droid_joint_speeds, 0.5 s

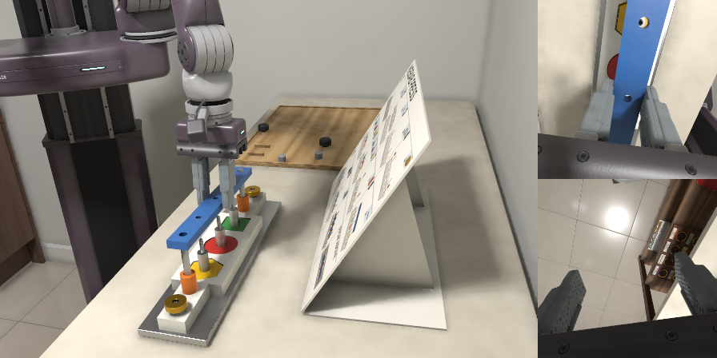R joints -16 -11 35 111 0 44 16, 332 -110 310, 0 0 -100, 0 100 0, 94. L joints 11 46 14 96 9 21 133, 477 256 119, 5 -5 -100, -47 -88 1, 30. Torso joints 844. Base. Camera 1165 206 465, -89 17 -42, 22 97 -6

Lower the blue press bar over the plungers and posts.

[0.00, 0.00, 0.00, 0.00, 0.00, 0.00, 0.00, 0.00, 0.00, 0.11, 0.03, -0.07, 0.03, -0.08, -0.03, 1.00, 0.000, 0.000, 0.000, 0.000]
